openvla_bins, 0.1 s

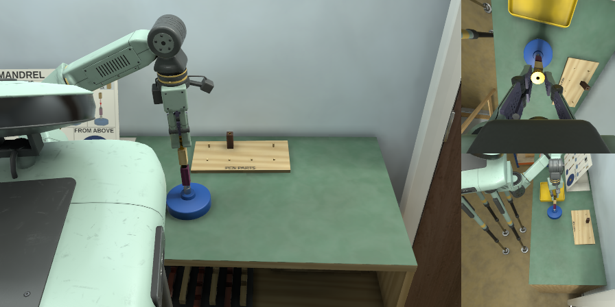R -116 -40 1070, 4 80 60, -12 -60 79, 23. Base. Camera 830, -4 -79 -61

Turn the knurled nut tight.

128 128 128 130 161 153 0 128 128 128
